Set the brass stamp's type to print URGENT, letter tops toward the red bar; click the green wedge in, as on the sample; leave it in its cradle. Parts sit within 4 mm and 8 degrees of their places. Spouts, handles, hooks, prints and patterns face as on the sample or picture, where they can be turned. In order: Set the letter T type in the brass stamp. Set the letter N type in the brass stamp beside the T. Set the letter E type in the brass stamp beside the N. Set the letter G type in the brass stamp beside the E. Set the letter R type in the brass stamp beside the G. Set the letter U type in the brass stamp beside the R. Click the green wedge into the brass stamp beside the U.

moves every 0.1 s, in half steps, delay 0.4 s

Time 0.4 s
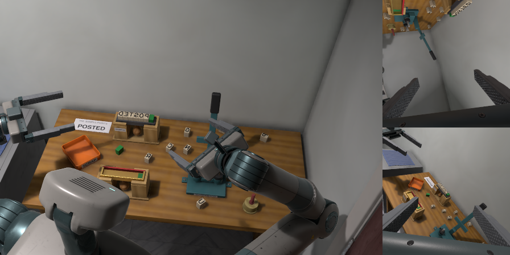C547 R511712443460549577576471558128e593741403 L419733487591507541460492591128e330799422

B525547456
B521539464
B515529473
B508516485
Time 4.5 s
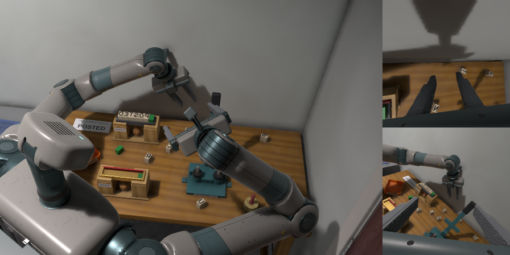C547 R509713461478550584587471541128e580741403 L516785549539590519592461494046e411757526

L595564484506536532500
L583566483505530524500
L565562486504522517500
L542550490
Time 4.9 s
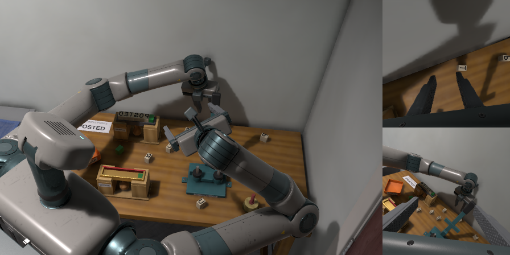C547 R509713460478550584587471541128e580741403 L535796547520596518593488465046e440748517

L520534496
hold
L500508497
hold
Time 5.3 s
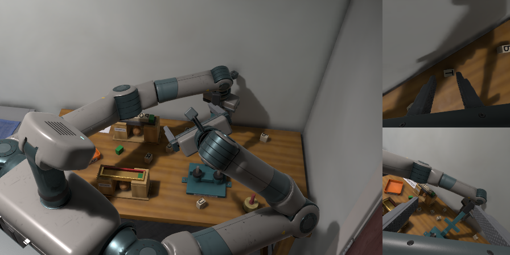C547 R509713460478550584587471541128e580741403 L547806546510598518588500452046e460744503

hold
hold
hold
hold
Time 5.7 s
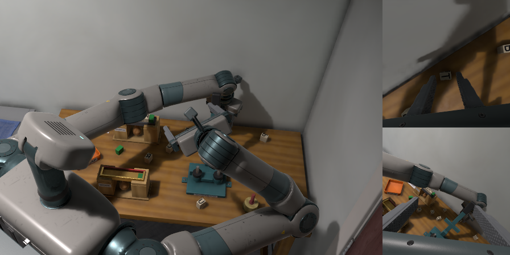C547 R509713460477550584586471541128e580741403 L548809545510598518587500451046e462744502

L493496498
L493494498
hold
hold
hold
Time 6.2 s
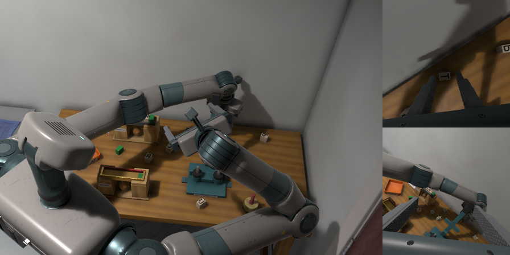C547 R509713460477550584587471541128e580741403 L548809545510598518587500451046e462745502

L496514501500502500496
L498530504
L498540507500502500496
L500534506500500500500
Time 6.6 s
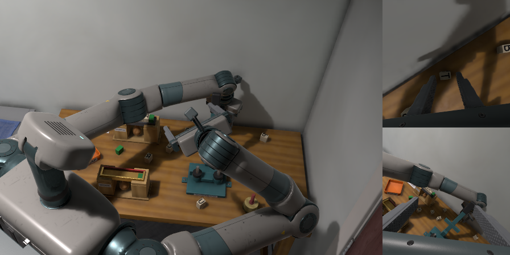C547 R509713460477550584587471541128e580741403 L548809545510598518587500451046e461745502

L498522504500500500496
hold
L496502498500500500496
hold
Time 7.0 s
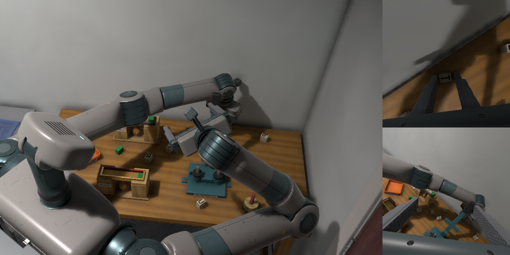C547 R509713460477550584587471541128e580741403 L548814547510598518587500451039e463746500

L495498497502500499496
hold
L493496498500500500496
L493490498499500498493
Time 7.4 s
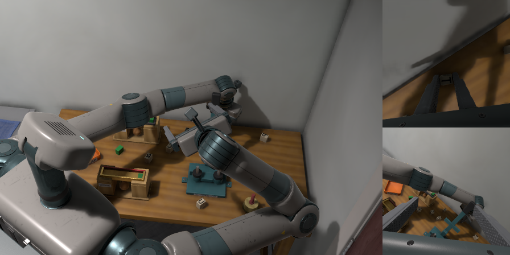C547 R509713460477550584587471541128e580741403 L548816547510598518587501451031e464746499

L493478498499500498493
L482458497500496497500
L462436493499492496500
L437422488498486494500e419506568
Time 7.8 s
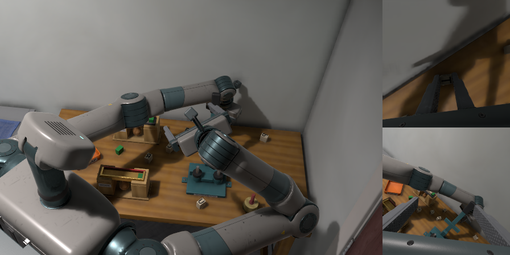C547 R509713460477550584586471541128e580741403 L548816547510598518587500451027e463747500

L416422480496478490500e398518575
L404426475495470488500e390524569
L389430464494458487500
L376432454491446484500
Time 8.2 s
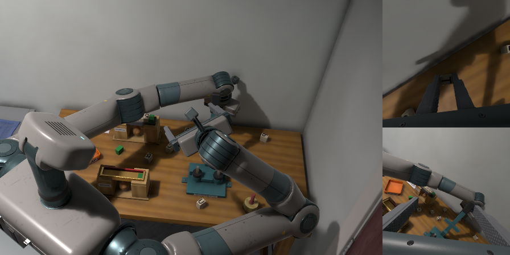C547 R509713460477550584586471541128e580741403 L542805546512597519589498455027e454746508

L366438444489436481500e371512556
L361444438487430482500e367476557
L360452431484426485500e373452552
L361460425480422489500e384442543
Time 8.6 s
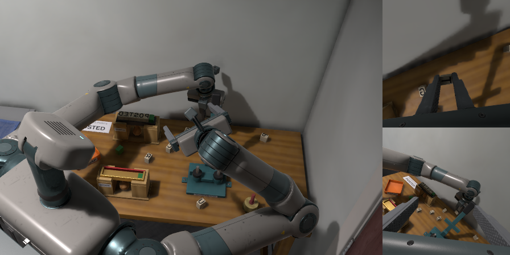C547 R509713460477550584586471541128e580741402 L527795541516597520596490474027e434751519

L364466420478420493500e394434534
L368468416478418496500e406426526
L370472412479418500500e421422519
L372474407480418504500e434418512
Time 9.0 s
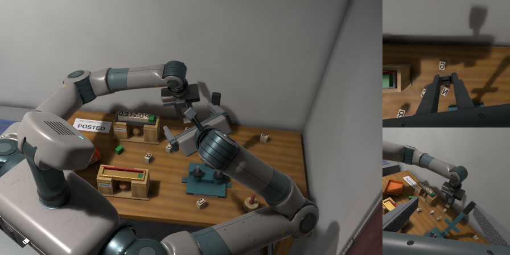C547 R509713460477550584586471541128e580741402 L505787530518596520596479516027e412746528

L374478403479418510500e447420509
L377480398482420513500e457414503
L379484391485422519500e472424501
L380486387487426522500e487442498
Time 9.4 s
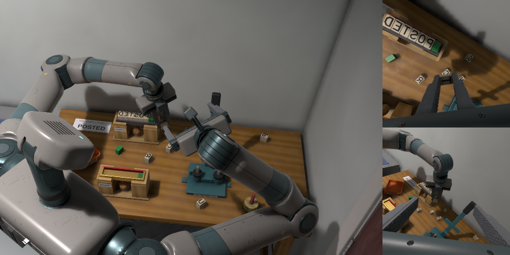C547 R509713460477550584586471541128e580741402 L481782514510598516574482564027e397734532

L384490381490432525500e503462497
L387494376493438525500e514478498
L401504380494448524500e527486498
L417514392496460520500e534498497
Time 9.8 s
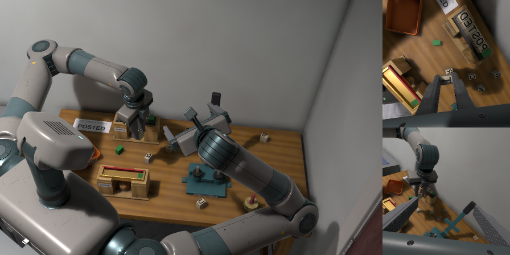C547 R509713460477550584586471541128e580741402 L461779496496599509541493591027e391721532

L443524419496474514500e530506498
L465528448
L485522473498492504500
L494512487
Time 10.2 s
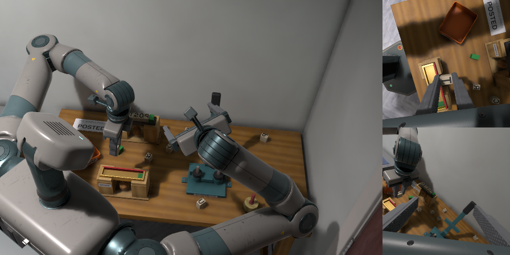C547 R509713460477550584586471541128e580741402 L445780478482598504514499599027e394717532

hold
hold
hold
hold
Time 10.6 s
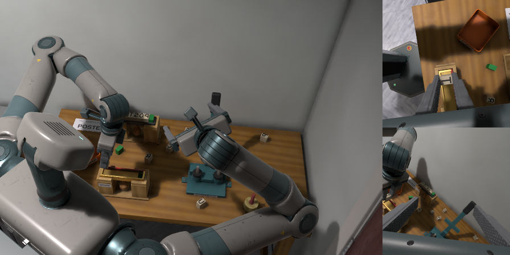C547 R509713461477550584586471541128e580741403 L442784473479598502509500600027e397719532

hold
hold
L502500499
hold
L502500499
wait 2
L499504498
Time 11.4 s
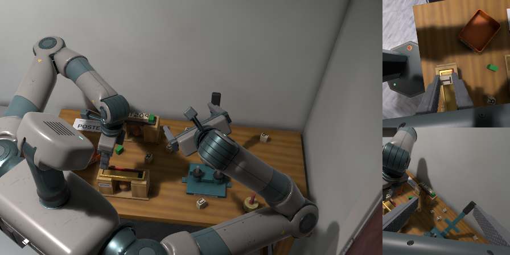C547 R509713460477550584586471541128e580741402 L442784473479598502509500600027e397719532

L499512498
L499520498
L499526498
L499528498
L496528498
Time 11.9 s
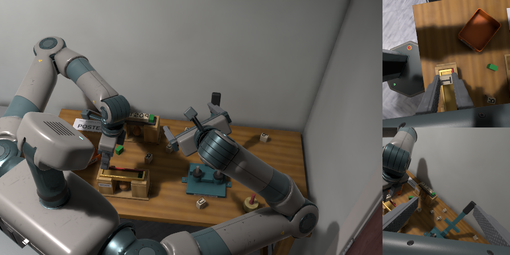C547 R509713460477550584586471541128e580741402 L442785473479598502509500600027e397720532

L496526498
L494522500
L496516498
L497512500
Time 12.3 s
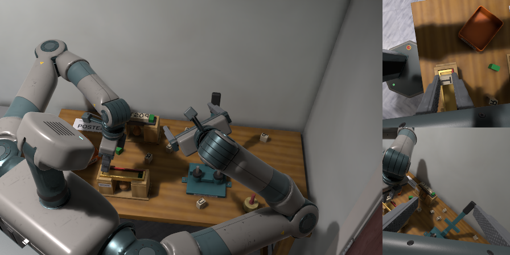C547 R509713460477550584586471541128e580741402 L442790473479598502509500600027e397724532

L499508498
hold
hold
L499500498500500500519
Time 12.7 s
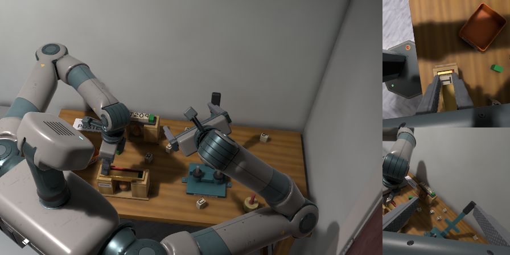C547 R509713460477550584586471541128e580741402 L442793473479598502509500600027e397727532

hold
hold
hold
hold
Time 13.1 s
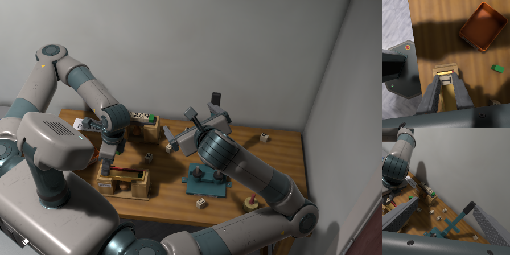C547 R509713460477550584586471541128e580741402 L442793473479598502509500600028e397727532

L503486497
L511474498
L541464501503504495500
L573462508505508488500
L612472525509514477500
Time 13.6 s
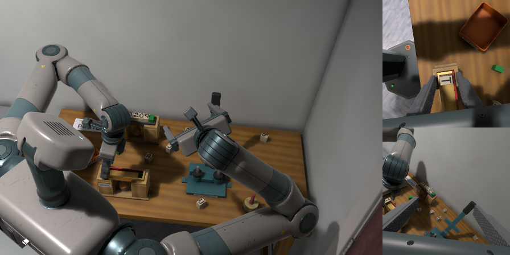C547 R509713460477550584586471541128e580741402 L442793473479598502509500600046e397727532

L638488539511518467500e542496493
L649504556511524461500e526512496
L650516569510528457500e501528502
Re500508500 L643524582506532458500e480542504
